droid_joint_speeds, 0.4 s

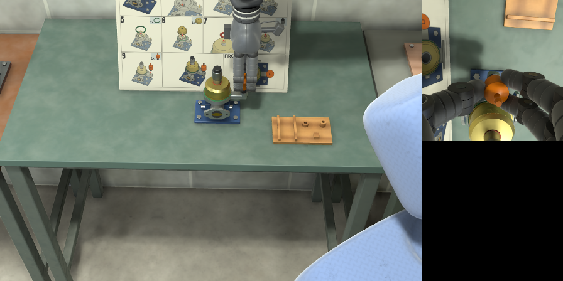R joints 129 11 -128 99 -55 37 14, 750 18 114, -6 2 -100, -95 31 6, 13, tips 0 -18 175, 15 18 177, -15 18 178. Torso joints 560. Base. Camera -232 378 1070, 64 -18 -75, -28 -96 -1

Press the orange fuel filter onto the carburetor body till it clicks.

[0.00, 0.00, 0.00, 0.00, 0.00, 0.00, 0.00, 0.87, 0.000, -0.060, 0.021, 0.000, 0.051, 0.014, 0.000, 0.054, 0.016, 0.000, 0.000, 0.000, 0.000]
